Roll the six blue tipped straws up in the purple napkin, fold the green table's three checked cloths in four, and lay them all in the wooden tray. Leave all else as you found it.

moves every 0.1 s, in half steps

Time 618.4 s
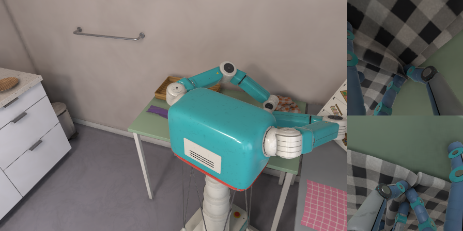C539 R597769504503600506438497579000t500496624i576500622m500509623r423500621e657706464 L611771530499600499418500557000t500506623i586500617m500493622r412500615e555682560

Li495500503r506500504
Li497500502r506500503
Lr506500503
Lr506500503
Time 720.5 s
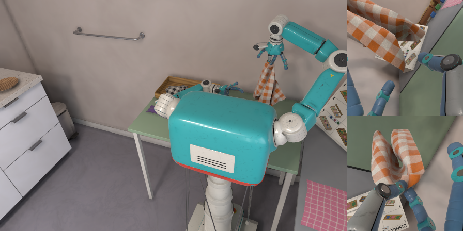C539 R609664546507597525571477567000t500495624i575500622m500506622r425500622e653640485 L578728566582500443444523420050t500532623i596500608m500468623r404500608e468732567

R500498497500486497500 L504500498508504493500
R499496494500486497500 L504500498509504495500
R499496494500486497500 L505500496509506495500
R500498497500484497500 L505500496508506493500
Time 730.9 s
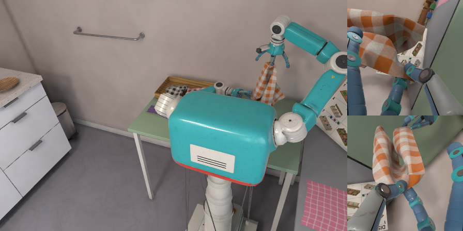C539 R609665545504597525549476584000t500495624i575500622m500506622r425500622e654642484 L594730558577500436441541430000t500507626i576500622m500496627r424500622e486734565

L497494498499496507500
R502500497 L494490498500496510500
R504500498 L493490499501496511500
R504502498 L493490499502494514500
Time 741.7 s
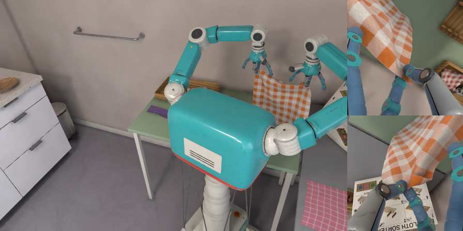C539 R643679514509599511564486576000t500495624i575500622m500506622r425500622e661651444 L595680553509599511437514424000t500505625i575500622m500495627r424500622e523637572

hold
hold
hold
hold
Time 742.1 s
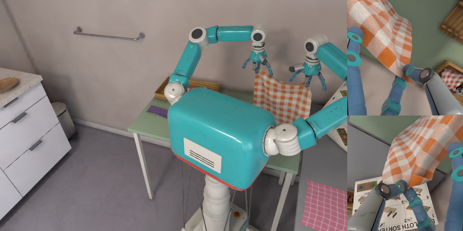C539 R642680513509599511564486575000t500495624i575500622m500506622r425500622e661651443 L595680553509599511436514424000t500505625i575500622m500495627r424500622e523637572

hold
B500500500
R499500504500498500500 L498498503500498500500
R500500510 L495500504
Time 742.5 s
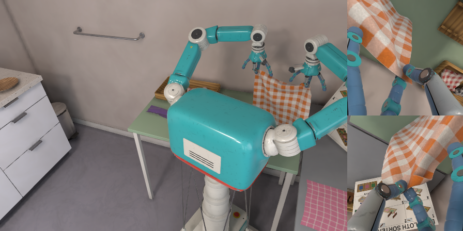C539 R642680513509599511564486576000t500495624i575500622m500506622r425500622e660651443 L595680553509599511437514424000t500505625i575500622m500495627r424500622e523638572

R503506525500496500500 L499504517500496500500
R506510535499494502500 L499506524499494502500
R505508536499492502500 L496504522499492502500
R503508538500492500500 L494504521500492500500
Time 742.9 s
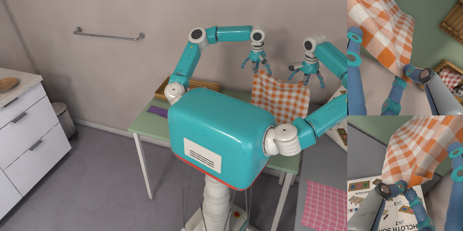C539 R644682521508599511560487579000t500495624i575500622m500506622r425500622e660653449 L595681558508599511440513421000t500505625i575500622m500495628r424500622e522639574

R504510541498492499500 L496506525500492500500
R505510542498492499500 L498508529498492499500
R507510541500492500500 L496506528498492499500
R505510539500492500500 L495504526500492500500
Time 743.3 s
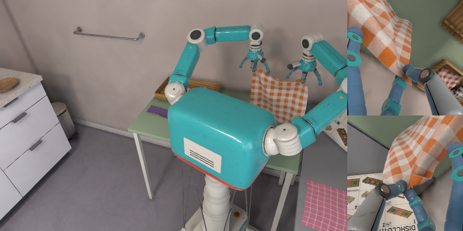C539 R646685530507599510556488582000t500495624i575500622m500506622r425500622e658655457 L595683564507599510445513418000t500505625i575500622m500495628r424500622e521641576

R505510539500492500500 L496506525499492502500
R507510541500492500500 L496508525499492502500
R507510541500492500500 L498506526500492500500
R505508539500492500500 L496504525500492500500
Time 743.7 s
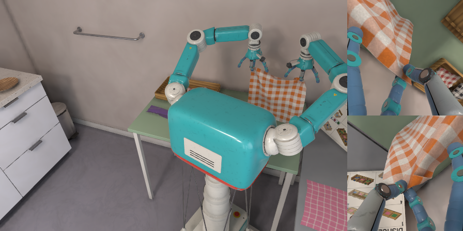C539 R647688540506599510550489586000t500495624i575500622m500506622r425500622e654657465 L594686571506599510450512414000t500506625i575500622m500495628r424500622e520642578

R506508538500492500500 L496506525500492500500
R506510538500492500500 L499506524500492500500
R506510538500492500500 L499508524499492502500
R506512538500492500500 L497510523499492502500
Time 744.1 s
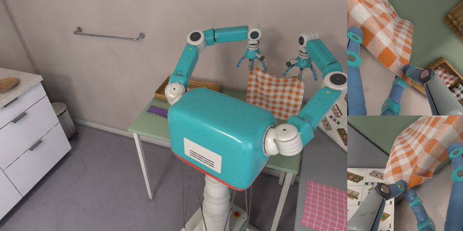C539 R649691549505599510545489589000t500495624i575500622m500506622r425500622e650658473 L594688577504599509456510411000t500505625i575500622m500495628r424500622e520644579

R505518529497494500500 L497514518497494500500
R501524518497496500500 L496522512497496500500
R499530507497498500500 L498530503496498502500
R498536496496500502500 L498534496496500502500e499512507
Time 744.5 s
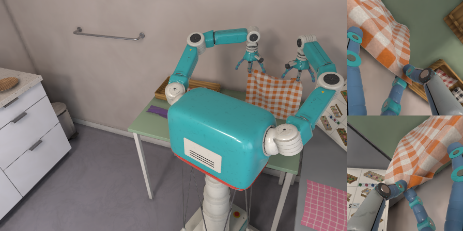C539 R650697553504600507542492590000t500495624i575500622m500505622r425500622e647662479 L593694579503600507458508410000t500505624i575500622m500494628r424500622e520647581

R494534485496500502500 L495536486496500502500e498510506
R490532480496500502500e518512483 L489532481496500502500
R487528477496500502500 L485536481495500504500t500467469
R485526473495500504500 L485526473494500501500t500468471
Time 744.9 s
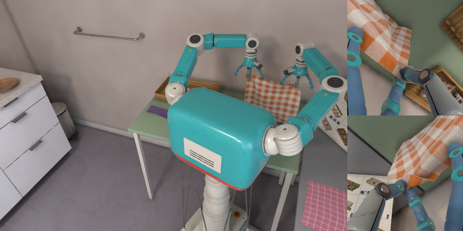C539 R648705549502600504543496590000t500494624i575500622m500505622r425500622e650665476 L591702575502600504458504410000t500502622i575500622m500494628r424500622e519650582

R485520463495500504500 L485520463496500502500t500469471
R483514459496500502500 L482514461496500502500
R481512463 L481512463496500502500
R483512464497500500500 L481512463
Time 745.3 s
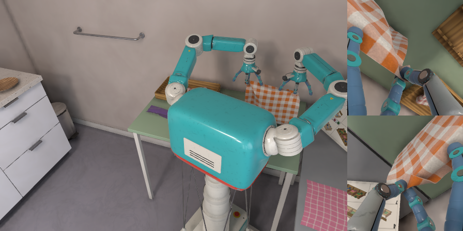C539 R644709541501600501543498590000t500494624i575500622m500505622r425500622e655667470 L588705567501600501457501410000t500501622i575500622m500494628r424500622e517651584

R482512461496500502500 L483510459497500500500
R483510459 L482512461
R482506461 L481508463
R481506460 L479506461
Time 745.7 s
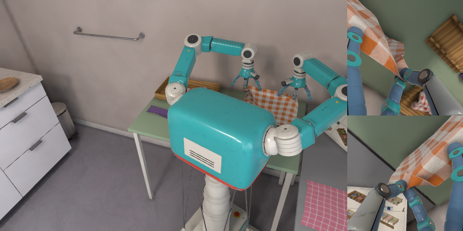C539 R640711532500600500542500591000t500494624i575500622m500505622r425500622e659668463 L584708558501600500457500410000t500500621i575500622m500494628r424500622e516650584

R481506460e515496471 L482506461e499488494
R504496508e497502508 L500500500
R512490527e490500520
Re495502509
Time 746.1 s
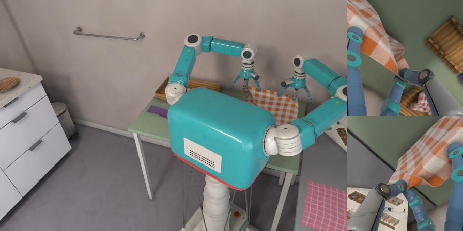C539 R640711532500600500543500590000t500494624i575500622m500505622r425500622e660668463 L584708558500600500457500410000t500500621i575500622m500494628r424500622e516650584

hold
Lt500471473
hold
hold
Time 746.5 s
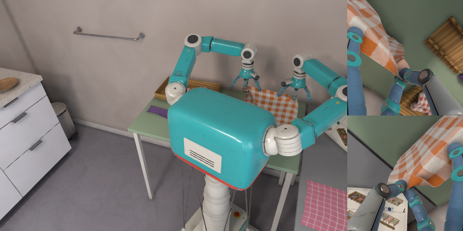C539 R640711532500600500543500590000t500494624i575500622m500505622r425500622e660669463 L584708558500600499457500410000t500500621i575500622m500494628r424500622e516650584

hold
L500498500500500500500
hold
hold
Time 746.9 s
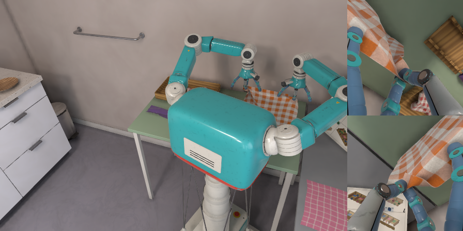C539 R640711532500600500543500591000t500494624i575500622m500505622r425500622e660669463 L584708558500600499457500410000t500499621i575500622m500493628r424500622e516650584

L498496496
hold
hold
hold
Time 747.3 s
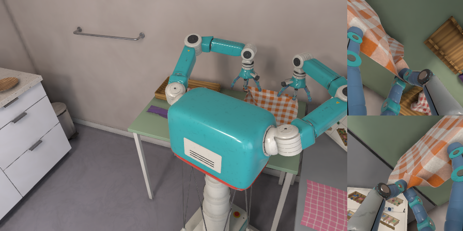C539 R640711532500600500543500591000t500494624i575500622m500505622r425500622e660669463 L584708558500600499457500410000t500499621i575500622m500493628r424500622e516650584

hold
hold
hold
hold
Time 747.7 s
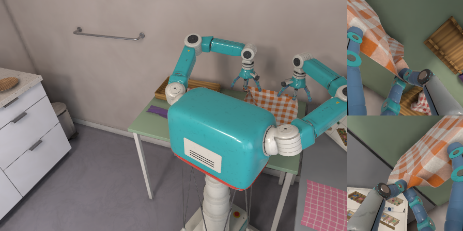C539 R640711532500600500543500591000t500494624i575500622m500505622r425500622e660669463 L584708557500600499457500410000t500499621i575500622m500493628r424500622e516650584

hold
hold
hold
hold
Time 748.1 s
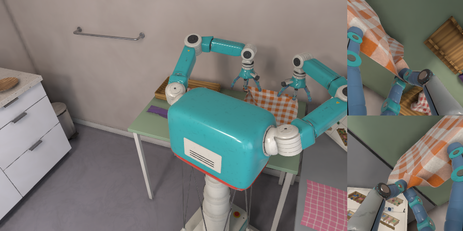C539 R640711532500600500543500591000t500494624i575500622m500505622r425500622e660669463 L584708557500600499457500410000t500499621i575500622m500493628r424500622e516650584

hold
R496498495t500533471m500463461 L496498495t500473476m500553447
R494500488t500529476m500466468 L495498491t500476481m500549457r501500500
R492500481t500527479m500469473 L491500485t500479484m500546463
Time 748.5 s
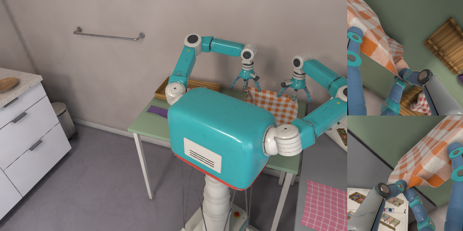C539 R639712531500600500542500591000t500494624i575500622m500505622r425500622e660669462 L583708556500600499457500410000t500499621i575500622m500493628r425500622e516650584

R492500478t500525482m500471477 L489502481t500481485m500543467
R488502476t500524483m500473479 L487502477t500482487m500542470
R487504475t500523485m500474481 L487504475t500483488m500540472
R487506475t500522485m500475482 L488508476502498501500t500484489m500539474
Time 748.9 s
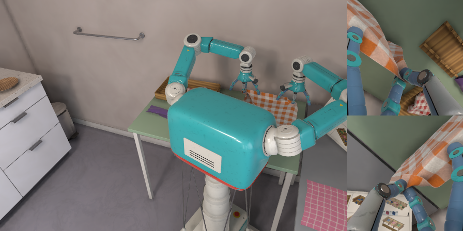C539 R637713526500600500543500591000t500494625i575500622m500505622r425500622e662669458 L580709551500600499457500410000t500500622i575500622m500493628r425500622e515650584

R488508473t500521486m500476483 L488508476m500538475r499500500
R490510474m500477483 L490512477t500484489m500537476
R488512476 L490512477t500484489m500536476
R488512476m500477484 L488514476m500536477
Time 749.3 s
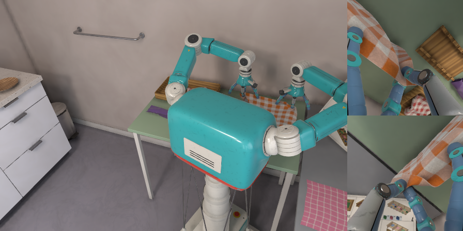C539 R634716520500600500542500591000t500494625i575500622m500505622r425500622e664670455 L578712547500600500458500409000t500502623i575500622m500494628r424500622e516650584

R488512476t500520487 L488514476
R488512476m500478484 L488512476m500534478
R488512476 L487512475t500483489
R488512476 L488514476
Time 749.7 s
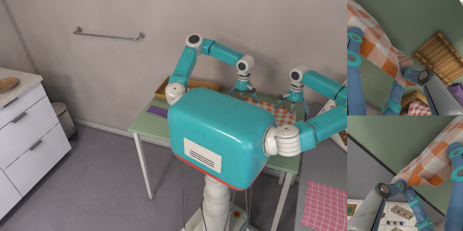C539 R632719515500600500543500590000t500494625i575500622m500505622r425500622e665672451 L576716542500600500458500409000t500502623i575500622m500494628r424500622e517650583

R488512476 L488514476
R490512477 L490510477
R490510480 L490508480
R492506484m500478485 L492508484
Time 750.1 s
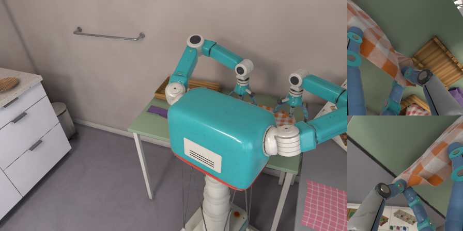C539 R630722511500600500543500591000t500494625i575500622m500505622r425500622e666673448 L574719537500600500458500409000t500502623i575500622m500494628r424500622e519651583

R496504489 L494506488
hold
R497498498
hold
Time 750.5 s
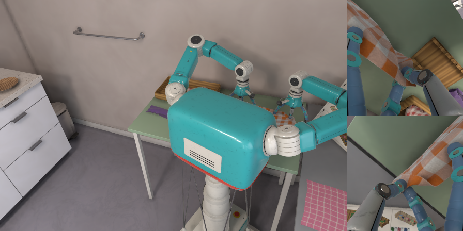C539 R630723510500600500543500590000t500494625i575500622m500505622r425500622e667673447 L574720536500600500458500409000t500502623i575500622m500494628r424500622e520651583

hold
hold
hold
hold
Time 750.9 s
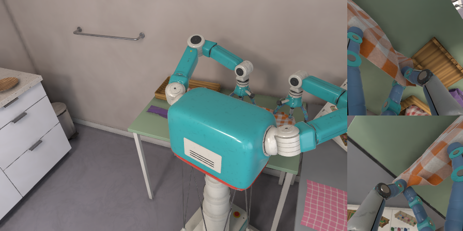C539 R630723510500600500543500590000t500494625i575500622m500505622r425500622e666673447 L574720536500600500458500409000t500502623i575500622m500494628r424500622e520651583

R498502496 L496502495
R496506492 L495506491
R494510485 L495512486
R491512483 L495516484e512500494
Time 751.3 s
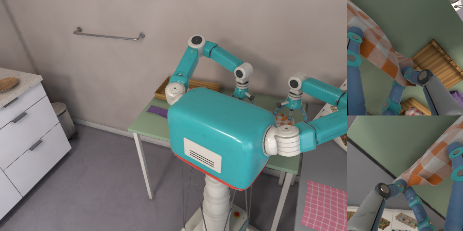C539 R629725508500600500542500591000t500494625i575500622m500505622r425500622e667674446 L573722534500600500458500409000t500502623i575500622m500494628r424500622e521651582

R491514483 L493520479
R490518480 L493522477
R490518477 L492524478
R489518479 L493524479
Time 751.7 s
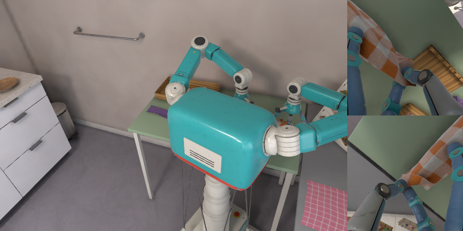C539 R627729504500600500543500590000t500494625i575500622m500505622r425500622e668676444 L572727530500600500458500409000t500502623i575500622m500494628r424500622e524653581

R488518480 L493524477
R490518480 L493522477
R492518478 L493524477499500502500
R490520480 L493524479
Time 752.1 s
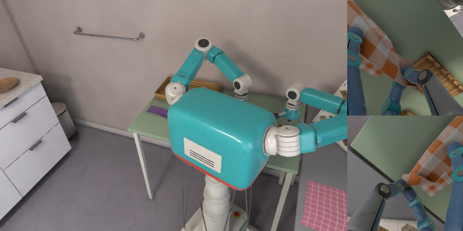C539 R625733500500600500543500591000t500494625i575500622m500505622r425500622e668678442 L570733525500600500458500409000t500502623i575500622m500494628r424500622e528655580

R491522483 L492524481
R491524483500498500500 L492526484
R492524484 L492526484
R493524487e502506494 L494524488
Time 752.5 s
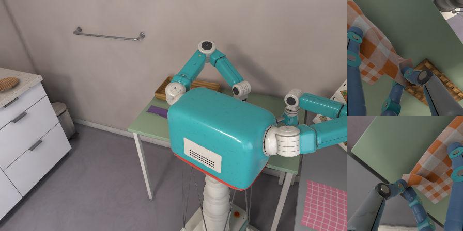C539 R623740496500600500542500591000t500494625i575500622m500505622r425500622e669681440 L569740522500600499458499409000t500502623i575500622m500494628r424500622e532658579

R497518498499500502500 L498518496497500500500
R502510507496500502500 L502510507496500502500
R507502518493500502500 L507502518493500502500
R512494524492500504500 L510494526492500504500
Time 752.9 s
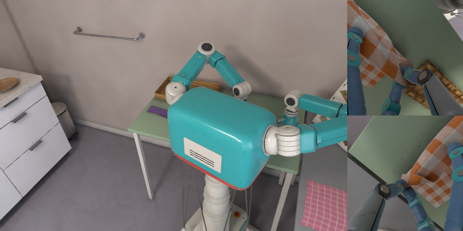C539 R624742498499600497542503591000t500494625i575500622m500505622r425500622e668682442 L569742523498600496458496409000t500502623i575500622m500494628r424500622e531661580

R512490530491500505500 L512492530492500504500
R512492530490500503500 L512492530490500503500
R512498530490500503500 L514498528490500503500
R514504528492500504500 L514502528492500504500
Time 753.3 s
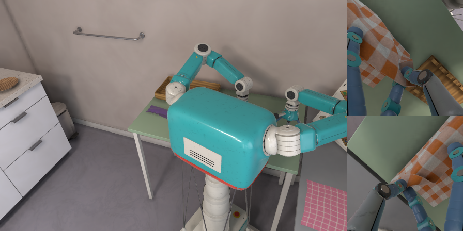C539 R627742505495599489542512590000t500494625i575500622m500505622r425500622e667683448 L573741530495599489458488410000t500502623i575500622m500494628r424500622e527664584

R514506528492500504500 L514506528491500505500
R512508527492500504500 L512508530492500504500
R512510530492500504500 L512510530490500503500
R512510530490500503500 L514510528490500503500
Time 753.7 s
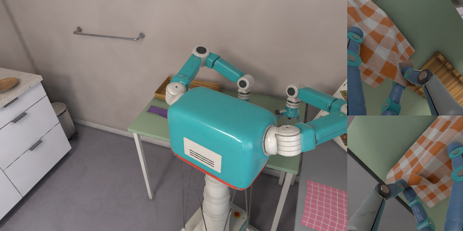C539 R630744511492598483541519589000t500494625i575500622m500505622r425500622e665685454 L575744536492598483458481411000t500502623i575500622m500494628r424500622e524669587

R514510528490500503500 L514508528492500504500
R511510529492500504500 L511510529492500504500
R510512526492500504500 L510514526492500504500
R512514524492500504500 L510516526489500504500
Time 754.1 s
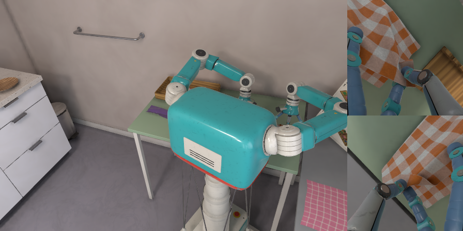C539 R633747517489596476540526588000t500494625i575500622m500505622r425500622e662688461 L578747542489596476459474413000t500502623i575500622m500494628r424500622e523674588

R510518523490500503500 L510518523489500504500
R510520523490500503500 L510520523490500503500
R510520523492500504500 L510520523492500504500
R508520522489500504500 L511520521491500505500
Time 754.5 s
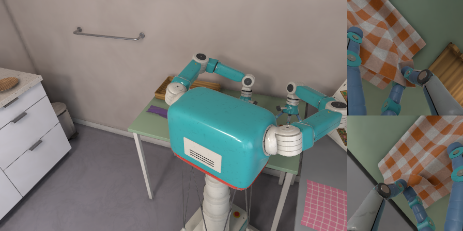C539 R635752523485594468539535585000t500494625i575500622m500505622r425500622e658691468 L581752548485593468461464415000t500502623i575500622m500494628r424500622e523680589

R508518519489500504500 L510518520489500504500e507522498
R508516519492500504500 L507516518492500504500e504516498
R505512514496500502500 L505510514495500504500e508514496
R504506508497500500500 L504506508496500502500
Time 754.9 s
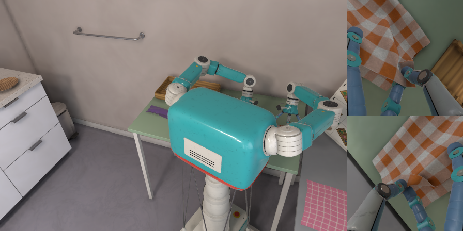C539 R637756527482591463538541583000t500494625i575500622m500505622r425500622e653694474 L583755552482591462462458418000t500502623i575500622m500494628r424500622e525684588

L502504504
R500500500
R498498499500500500500
hold
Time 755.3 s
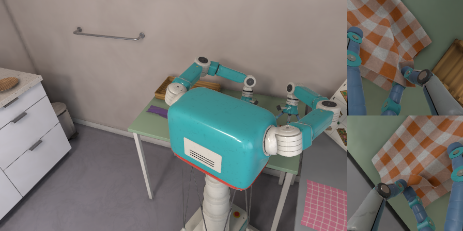C539 R637756527482591462538542582000t500494625i575500622m500505622r425500622e653695476 L583756552482591462462458418000t500502623i575500622m500494628r424500622e525685588

R498496499
L498496499
R499498502 L500498500
R500502503497500500500 L500502503497500500500
